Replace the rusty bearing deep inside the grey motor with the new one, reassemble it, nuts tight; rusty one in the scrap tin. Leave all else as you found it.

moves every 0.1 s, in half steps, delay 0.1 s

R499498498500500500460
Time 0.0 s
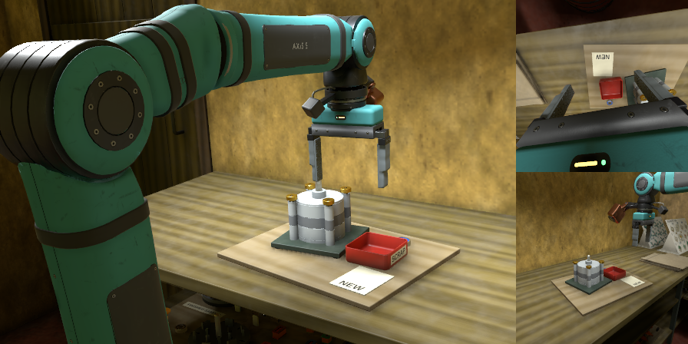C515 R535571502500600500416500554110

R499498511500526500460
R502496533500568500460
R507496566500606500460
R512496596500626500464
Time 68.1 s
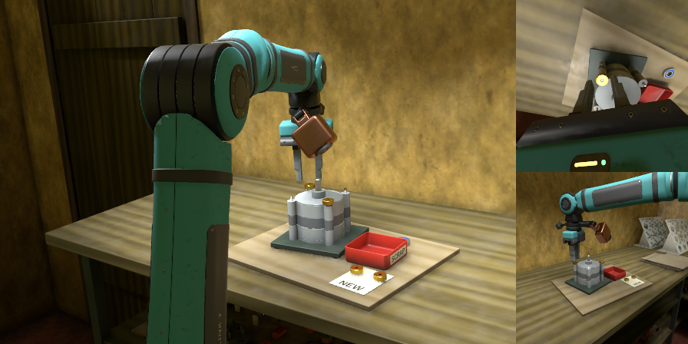C515 R523591574500600500598500482031

R500516497
R500510497
hold
hold
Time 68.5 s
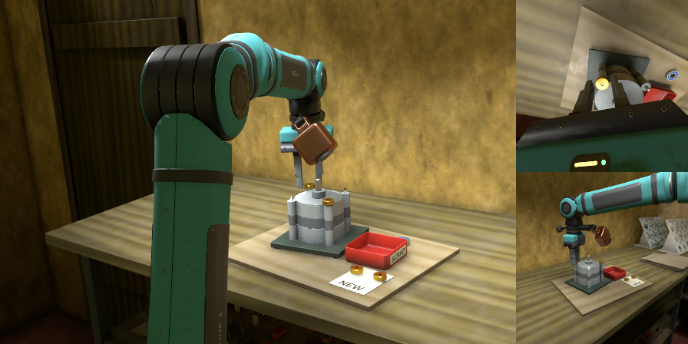C515 R524594574500600500598500482031

hold
R500498497500484500469
R499498498500464500500
R499498498500426500500
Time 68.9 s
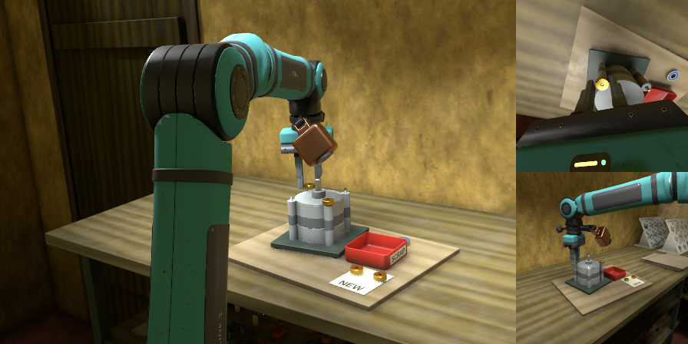C515 R524594574500600500599500486021

R499498498500392500500
R499496498500366500500
R499496498500352500500
R499496498500348500500
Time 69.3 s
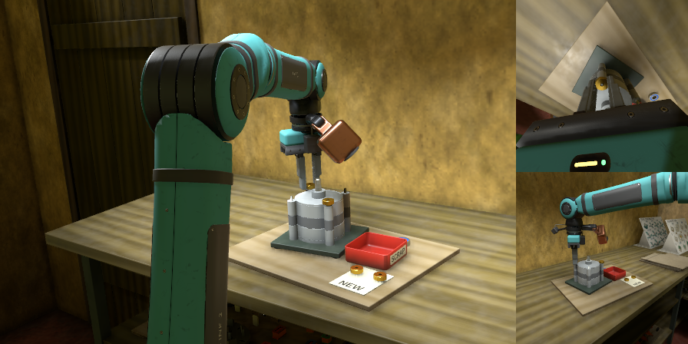C515 R524594574500600500595500532020

R499496498500348500500
R499496498500348500500
R499496498500348500500
R499496498500348500500
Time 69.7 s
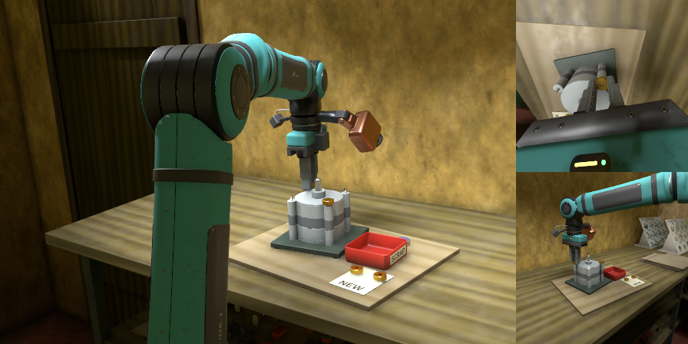C515 R524594574500600500540500592020

R499496498500348500500
R499496498500348500500
R499496498500348500500
R499494498500348500500
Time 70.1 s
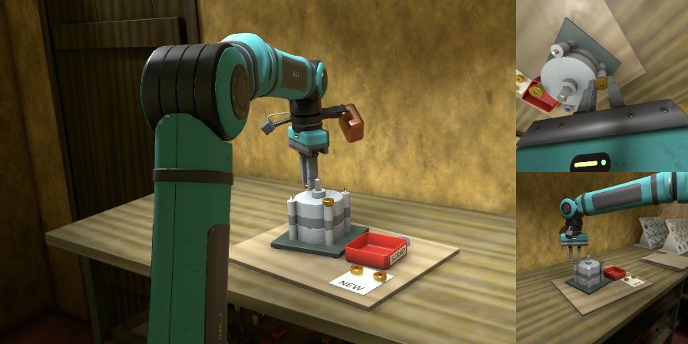C515 R524594574500600500449500586020

R499494498500348500500
R499494498500348500500
R500494497500348500500
R500494497500348500500
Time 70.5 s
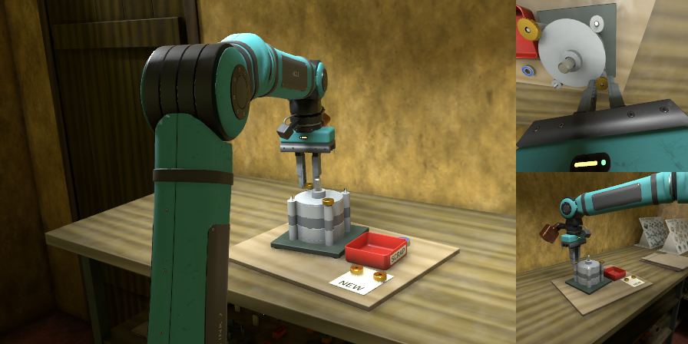C515 R524594574500600500402500520020

R500494497500348500500
R500494497500348500500
R500494497500348500500
R500494497500350500500
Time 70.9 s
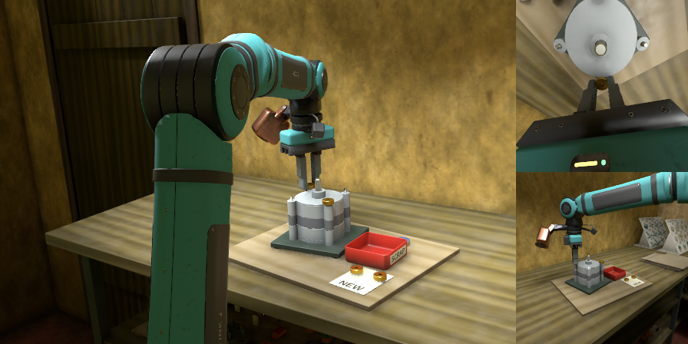C515 R524594574500600500420500440020

R500492497500350500500
R500492497500350500500
R500492497500348500500
R500492497500348500500
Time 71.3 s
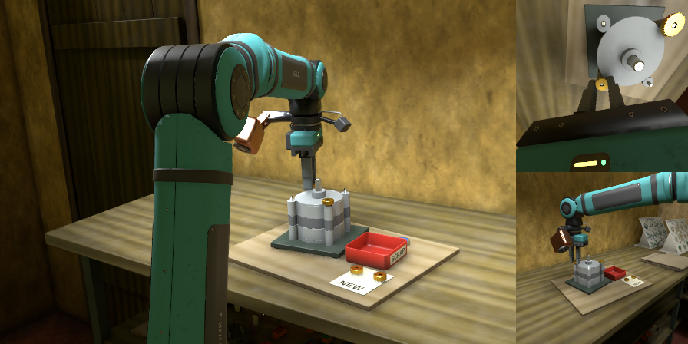C515 R523594574500600500480500402020

R500492497500348500500
R500492497500348500500
R500492497500356500500
R500492497500394500500
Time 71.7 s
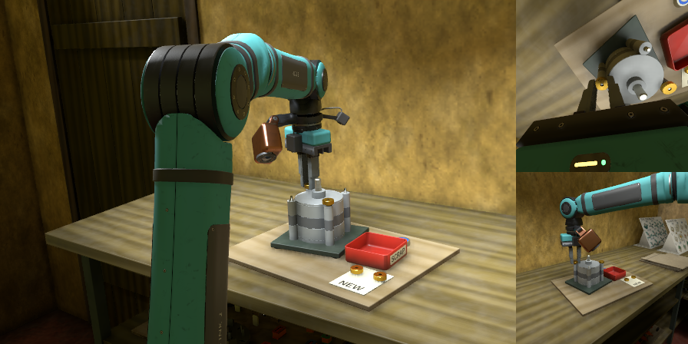C515 R524594574500600500568500426020

hold
hold
hold
hold
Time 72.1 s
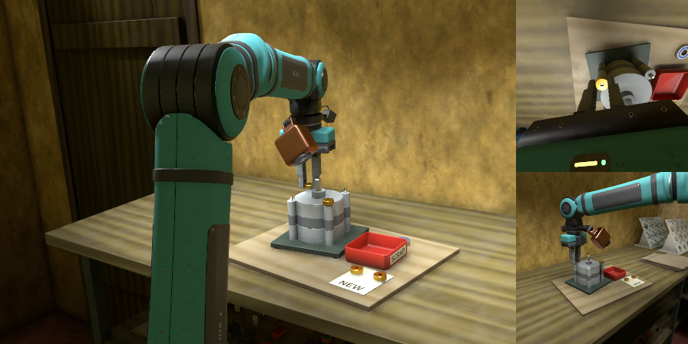C515 R524594574500600500589500454020

hold
R499494498500514500510
R499496498500536500509
R500498497500574500500
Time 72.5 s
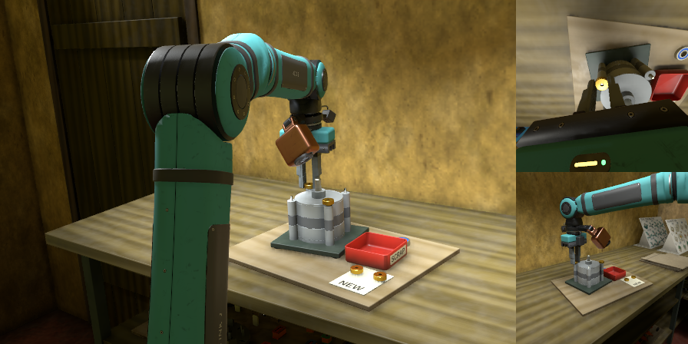C515 R523593574500600500588500452030

R502502499500608500500
R502500499500634500500
R500500497500646500500
R500498497500650500500
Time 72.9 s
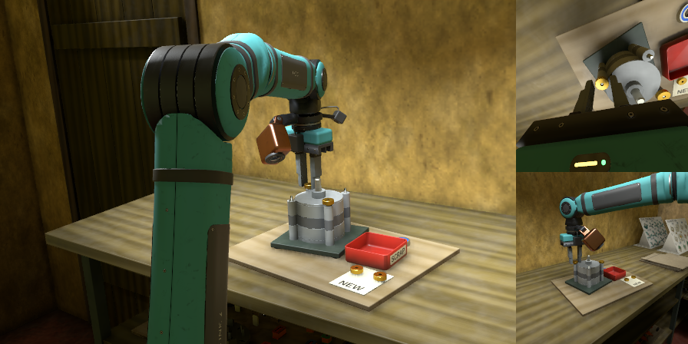C515 R523594574500600500556500417029

R500498497500652500500
R500498497503652500500
R500498497503652500500
R500498497503650500500
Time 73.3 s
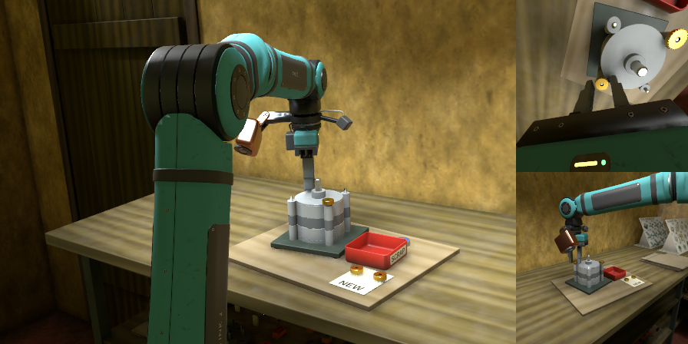C515 R523594574500600499476499403029

R500496497500650500500
R500496497500650500500
R500496497500652500500
R500498497502652499500
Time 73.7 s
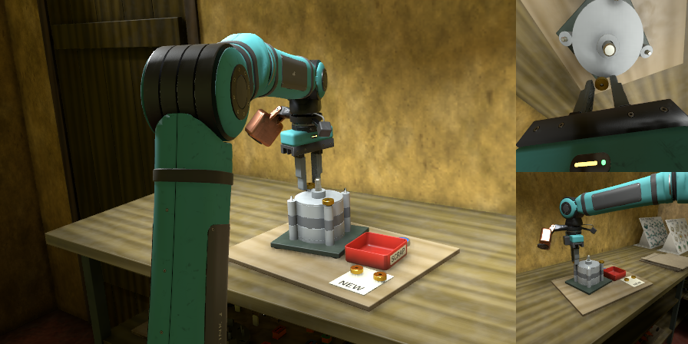C515 R523594574500600500412500453029

R500498497502652499500
R499498498502652499500
R499496498500652500500
R499496498500652500500
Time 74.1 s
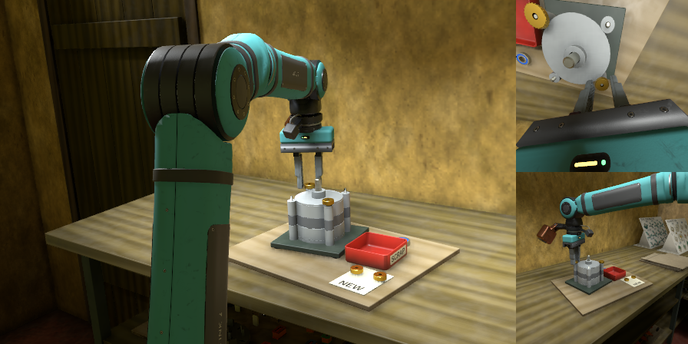C515 R523594574500600500406500534029

R502498499500650500500
R502498499500650500500
R500498497500650500500
R500498497500652500500
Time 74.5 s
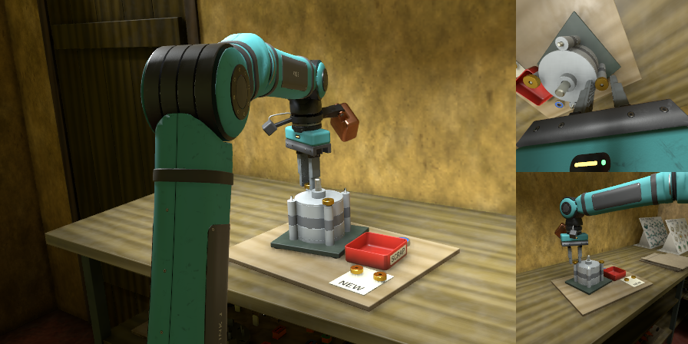C515 R524594574499600500472500596029

R500496497499652498500
R500496497499652498500
R500498497499652498500
R499498498500652500500
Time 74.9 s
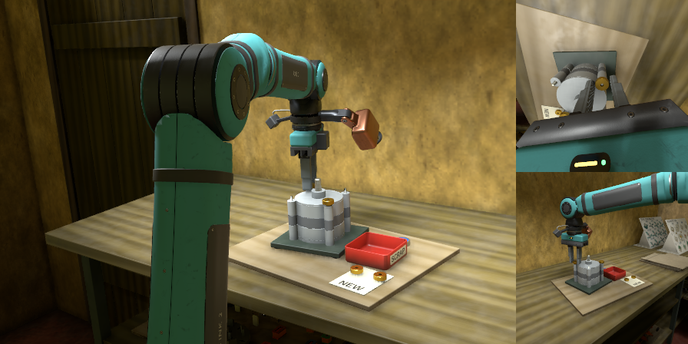C515 R524594574500600500553500585029

R500498497500650500500
R500498497500650500500
R500498497500644500500
R500498497500606500500
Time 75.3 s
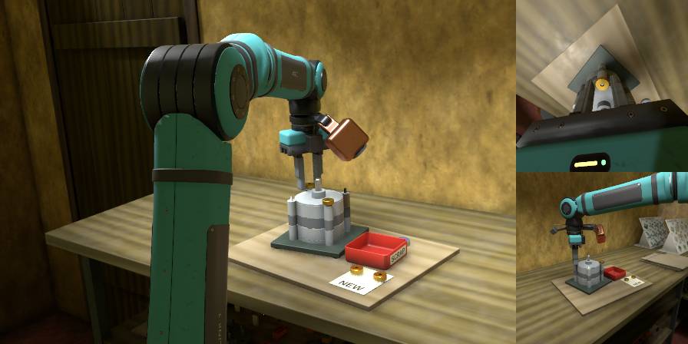C515 R523594574501600500598499518029

hold
R502496499500524503500
hold
hold
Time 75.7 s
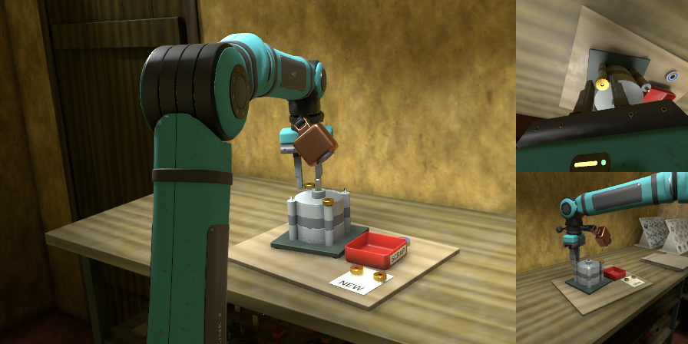C515 R523594574500600500598500482029

R499498498500500500500
hold
hold
R500496497500484500471
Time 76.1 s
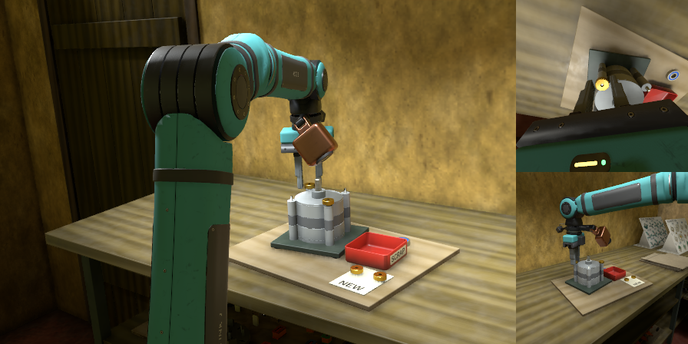C515 R523594574500600500598500482029

R500496497500464500500
R500496497500426500500
R500496497500392500500
R500496497500366500500
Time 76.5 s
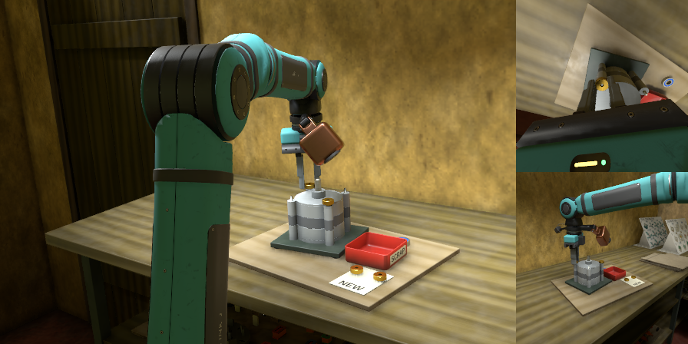C515 R524594574500600500600500506022

R500496497500354500500
R500496497500350500500
R500496497500348500500
R500494497500348500500
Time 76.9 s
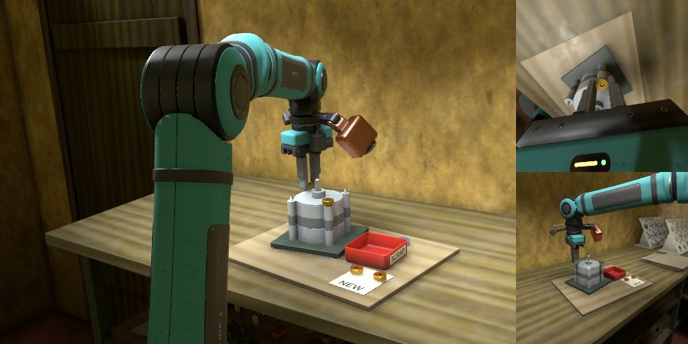C515 R523594574500600500566500575022

R500494497500348500500
R500494497500348500500
R500494497500348500500
R500494497500350500500
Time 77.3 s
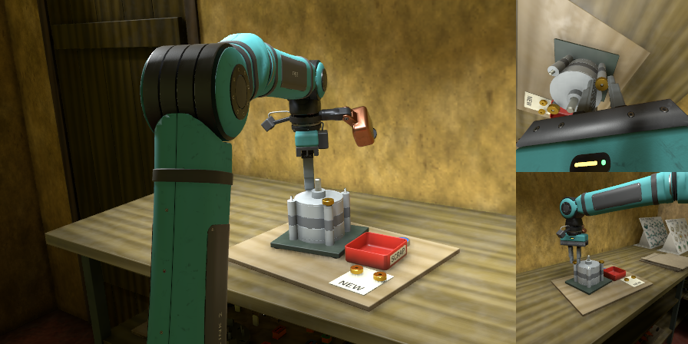C515 R523594574500600500488500599022

R500494497500350500500
R500494497500348500500
R500494497500348500500
R500494497500348500500
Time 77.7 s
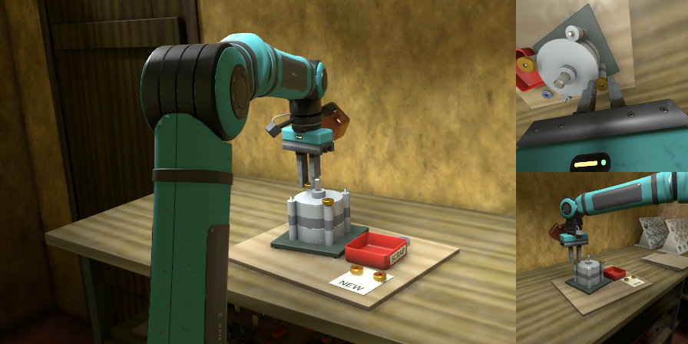C515 R523594574500600500425500566022

R500492497500348500500
R500492497500348500500
R500492497500348500500
R499492498500350500500
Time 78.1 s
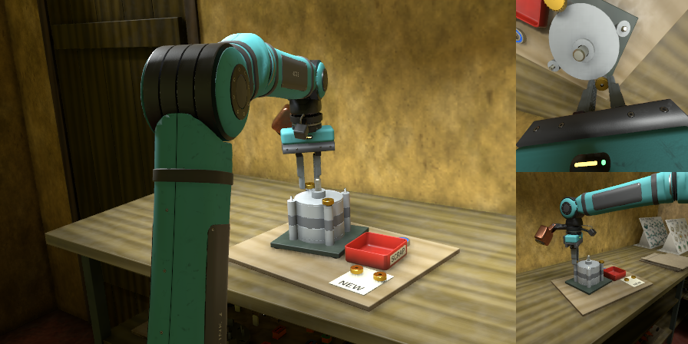C515 R524594574500600500401500488022

R499492498500350500500
R499492498500348500500
R499492498500348500500
R500492497502348499500
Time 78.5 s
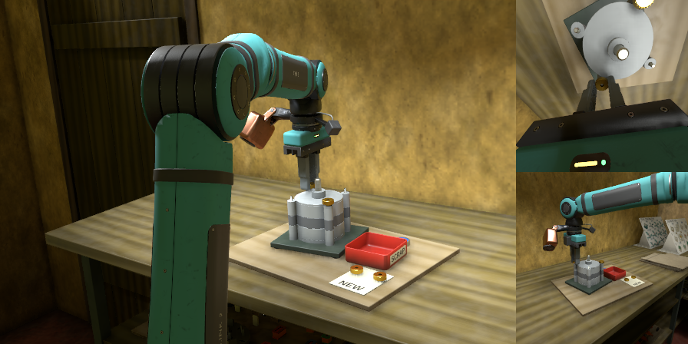C515 R524594574500600500451500413022

R500492497502348499500
R500492497500348500500
R499492498500348500500
R499490498500350500500
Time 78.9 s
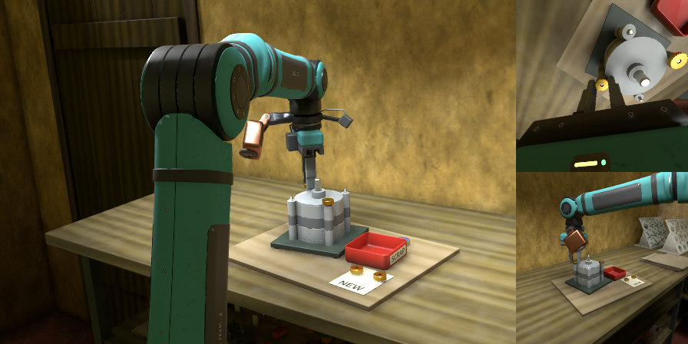C515 R524594574500600500532500405022

R499490498500356500500
R500490497500396500500
R500490497500440500500
hold
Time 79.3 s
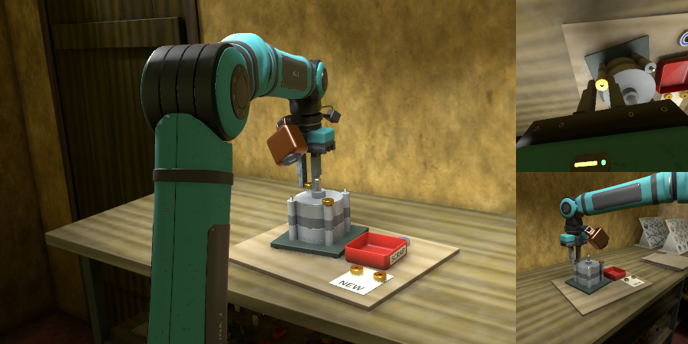C515 R524594574500600500584500446022

hold
hold
hold
R500494497500514500510
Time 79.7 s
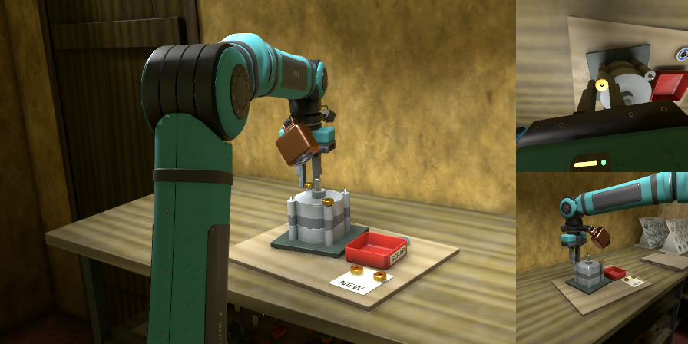C515 R524594574500600500589500455022

R500496497500536500508
R500496497500574500500
R499502498500610500500
R499500498500634500500
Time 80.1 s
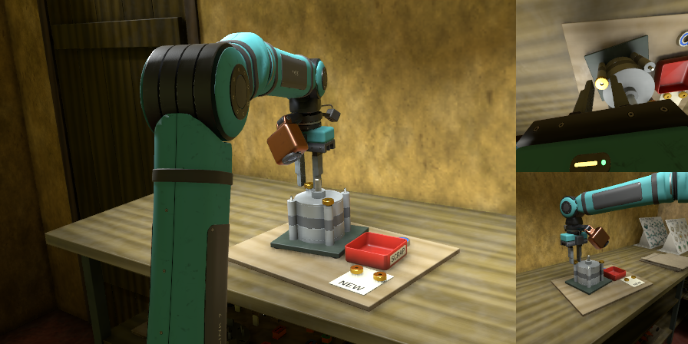C515 R523593574500600500570500429030

R500498497500646500500
R500498497500650500500
R502498499501650502500
R502498499501652502500
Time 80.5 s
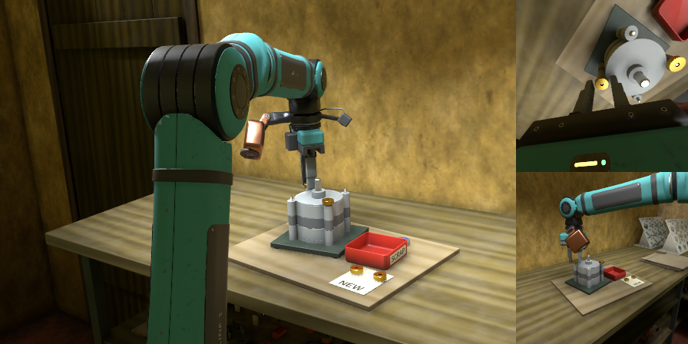C515 R523594574500600500497500400030

R500498497501652502500
R500498497500652500500
R500498497500650500500
R500498497502650499500
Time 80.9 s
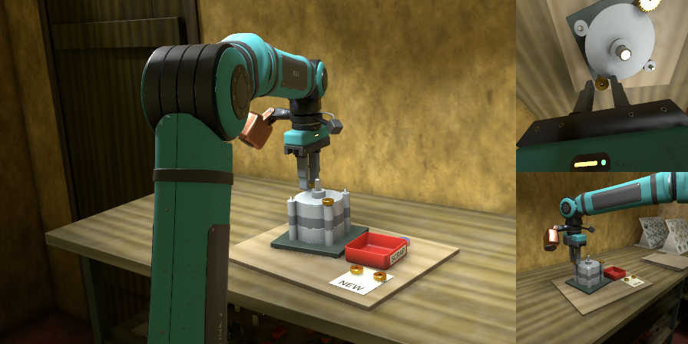C515 R523594574500600499431499428030

R500496497502652499500
R500496497502652499500
R500496497502652499500
R500498497500650500500
